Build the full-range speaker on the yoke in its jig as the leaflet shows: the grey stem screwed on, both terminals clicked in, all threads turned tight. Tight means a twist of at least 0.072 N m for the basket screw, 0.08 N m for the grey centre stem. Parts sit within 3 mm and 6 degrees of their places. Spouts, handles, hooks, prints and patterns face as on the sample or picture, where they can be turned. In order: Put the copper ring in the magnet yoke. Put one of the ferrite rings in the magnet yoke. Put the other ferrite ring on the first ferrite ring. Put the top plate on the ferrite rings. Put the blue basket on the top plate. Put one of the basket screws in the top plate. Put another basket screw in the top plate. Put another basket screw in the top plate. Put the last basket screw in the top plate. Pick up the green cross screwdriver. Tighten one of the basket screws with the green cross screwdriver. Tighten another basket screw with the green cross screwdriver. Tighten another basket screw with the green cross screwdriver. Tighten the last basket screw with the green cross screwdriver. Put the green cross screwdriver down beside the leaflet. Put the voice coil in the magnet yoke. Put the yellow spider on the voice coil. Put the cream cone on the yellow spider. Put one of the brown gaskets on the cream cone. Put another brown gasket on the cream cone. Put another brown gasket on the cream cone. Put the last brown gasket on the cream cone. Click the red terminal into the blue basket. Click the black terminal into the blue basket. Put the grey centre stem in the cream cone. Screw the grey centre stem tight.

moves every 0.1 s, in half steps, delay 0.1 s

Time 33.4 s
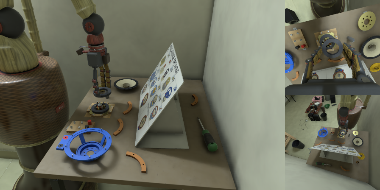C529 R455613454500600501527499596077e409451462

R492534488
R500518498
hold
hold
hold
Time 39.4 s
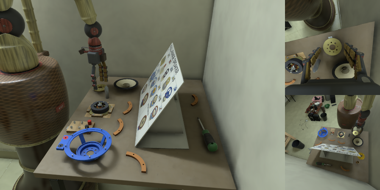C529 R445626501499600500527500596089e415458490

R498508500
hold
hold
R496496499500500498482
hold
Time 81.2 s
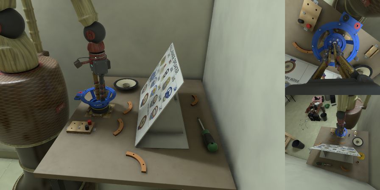C529 R457617451499600500453499589008e416452460

R498498498
hold
hold
R496498497498502500500
R496500497
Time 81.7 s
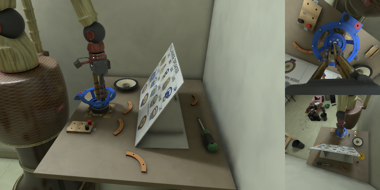C529 R458617451499600500454500589008e416452460

R496500497
R496502497
R498506498
R498508500
R498510500
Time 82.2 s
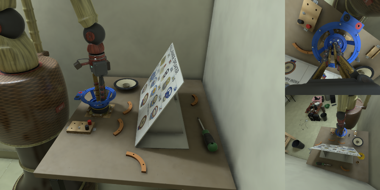C529 R457619451499600499454500589008e417453460

R496506499
R496504499
hold
hold
R496498499
R496492499
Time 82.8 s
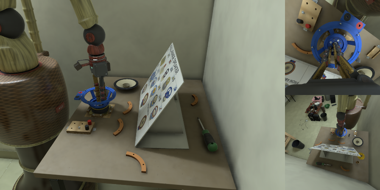C529 R458619451500600499454500589008e417454460

hold
R496492499500500498500
hold
R496498499
R498504500
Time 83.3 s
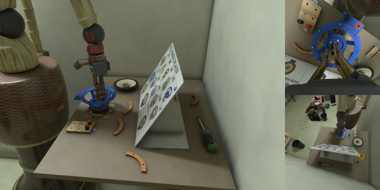C529 R457618451500600499454501589008e416453460

R498508500
R498506500
hold
hold
hold
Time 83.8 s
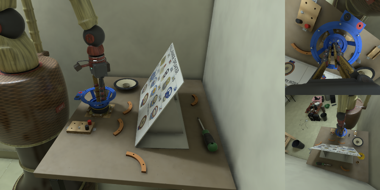C529 R457620451500600499454501589008e418454460

hold
R498498498500498500510
R498498498500498500506
R498498500500500500500
hold
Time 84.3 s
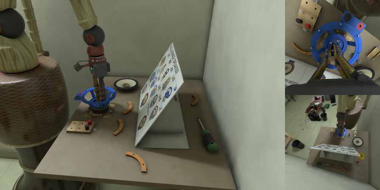C529 R457620451500600499454501589009e418454460

hold
hold
hold
hold
R496482497
R497464495
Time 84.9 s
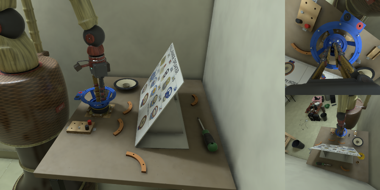C529 R457619451500600499454500589014e417453460

R492438486
R483420472500500500503
R470424443500502500500
R457444418500504500500
R448474400500506500500
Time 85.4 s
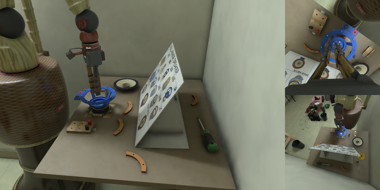C529 R452603441501600500455501589014e401444459

R447498394500506502500
R447522396500506502500
R451542403500506502500
R459566425
R469580449
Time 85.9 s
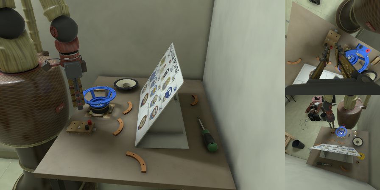C529 R440610417500600502459499591017e401448444

R483570474
R492548490
R496522499
R498506502
hold
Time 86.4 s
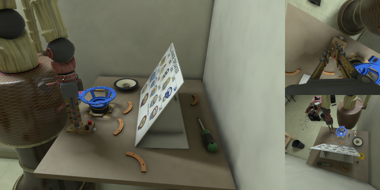C529 R438622414500600501459499591017e408455437

hold
hold
R500508500
R500518500500498500500
R500522500
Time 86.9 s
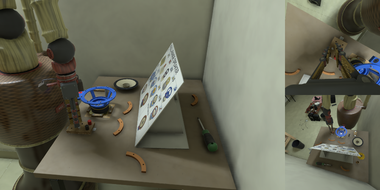C529 R438624414500600501459499591017e409456436

R498518500
hold
hold
R500496502
R500498502498500500483
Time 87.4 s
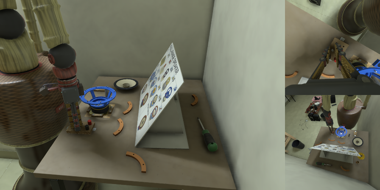C529 R438626414500600501458499591017e411458435

hold
hold
hold
hold
hold
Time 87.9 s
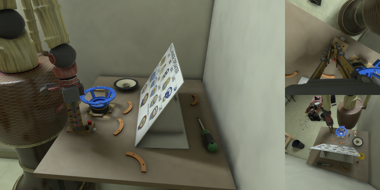C529 R438626414500600500458500591009e411458435

hold
hold
hold
hold
R498488500
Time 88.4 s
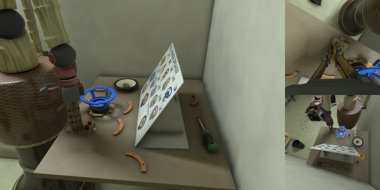C529 R438626414500600500458500591008e411458435

R498478500
R498468500
R498462502
R499444504
R502428511
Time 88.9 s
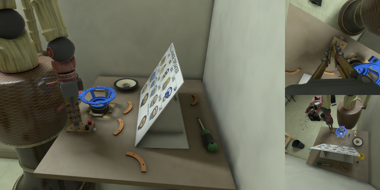C529 R438618414500600500458500591008e406453439

R508414524
R513416537502496500500
R516436544502482500500
R516460542502466500500
R513480539502450500500
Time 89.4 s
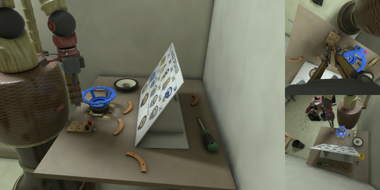C529 R441601422500600499448500585008e395443452

R513488537500438500500
R514492541500432498500
R517496550500432498500
R520502557500432500500
R521508561500432500500
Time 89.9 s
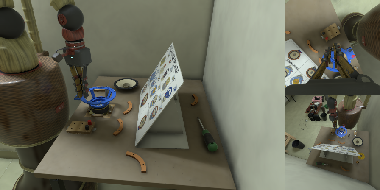C529 R446600434500600499410500544008e395442457

R521512559500432500500e528506513
R520512557502434500500e528506512
R517512552502434500500e526508511
R516512546500434498500e524510513
R514514543500444498500e526510511
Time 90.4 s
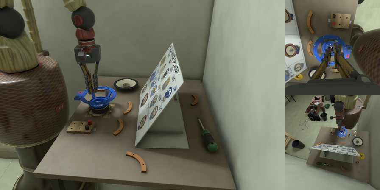C529 R451604448500600499401500486008e401444462

R514520543500458498500e533514510
R513538537502478498500e547524509
R511552529502492498500e559532501
R503550515
R499536504
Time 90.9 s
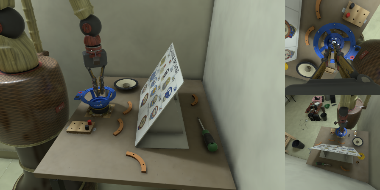C529 R455614456500600499406500466008e412449463

R496516499
hold
hold
hold
R498498498
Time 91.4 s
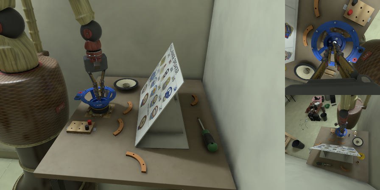C529 R455617456501600499406501467008e414451463

hold
hold
R496498497
hold
hold
R498496498
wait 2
R498498498
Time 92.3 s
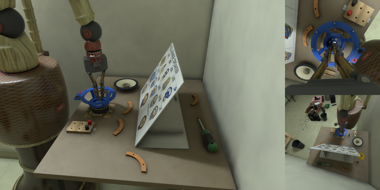C529 R454617456501600499406501467008e414451463

R498500498
R498506500
R498510500
R498510500
R498508498
R496506499
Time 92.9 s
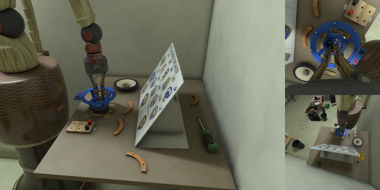C529 R455619456501600499406501467008e417453462

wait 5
R498496500
hold
hold
hold
R498496500500500502510
